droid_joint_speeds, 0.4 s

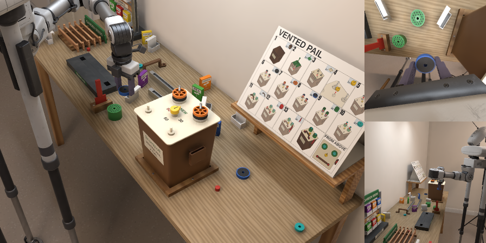R joints -12 93 88 137 86 89 60, 420 -274 221, 0 -1 -100, -9 -100 1, 48. Torso joints 684. Base. Camera -542 -1043 1117, 66 37 -65, 49 -87 1

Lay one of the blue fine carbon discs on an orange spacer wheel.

[0.01, 0.28, -0.68, -0.19, -0.68, 0.31, 0.05, 0.58, -0.007, 0.000, 0.000, 0.000]
